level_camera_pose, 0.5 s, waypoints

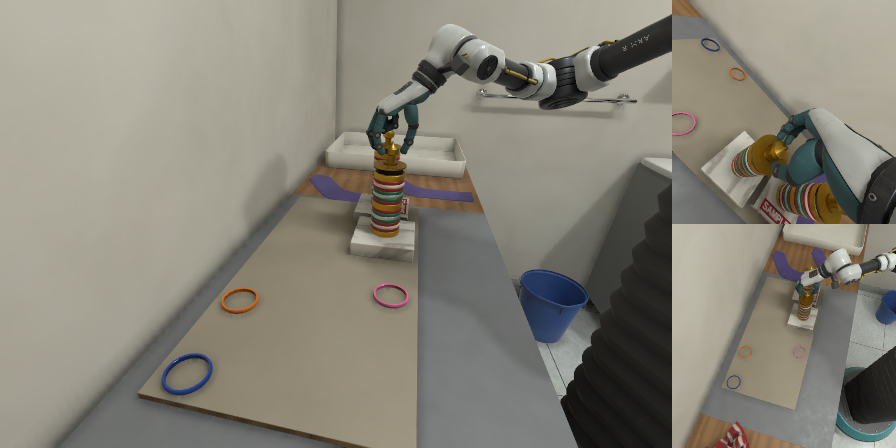R 126 186 735, 0 100 0, -100 0 -5, 35, tips 14 22 124, 24 71 125, 7 73 125, -10 41 57, -22 41 52. Base. Camera 438, 1 45 89, 100 -2 0
R532547434500600500400500495035t500500500i500500500m500500500r500500500l500500500 B500500500

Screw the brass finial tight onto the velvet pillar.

R532540427500600500400500495060t502487501i499512501m499511500r500499506l500498506
